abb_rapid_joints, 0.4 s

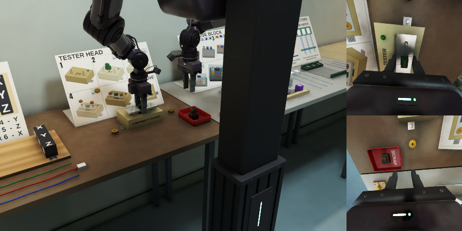R joints 30 35 -49 78 -74 -43 18, 446 -214 117, 0 0 -100, 100 0 0, 38. L joints 41 -1 -61 38 -56 -46 11, 482 2 60, 0 0 -100, -100 0 0, 41. Torso joints 944. Base. Camera -576 530 602, 75 -49 -44, -55 -84 -1
T_ROB_R: MoveAbsJ [29.9,34.9,-48.5,77.7,-74.3,-43.2,18.3], vmax, fine, tool0;
T_ROB_R: g_MoveTo 37.7;
T_ROB_L: MoveAbsJ [41.5,-1.1,-61.1,38.0,-55.9,-46.2,10.7], vmax, fine, tool0;
T_ROB_L: g_MoveTo 41.0;
Set_torso [944.3];
Set_base [0.0,0.0,0.0];

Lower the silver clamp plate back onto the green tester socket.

T_ROB_L: MoveAbsJ [41.5,-1.1,-61.1,38.0,-56.0,-46.2,10.7], vmax, fine, tool0;
T_ROB_L: g_MoveTo 56.0;
Set_base [0.0,0.1,0.0];
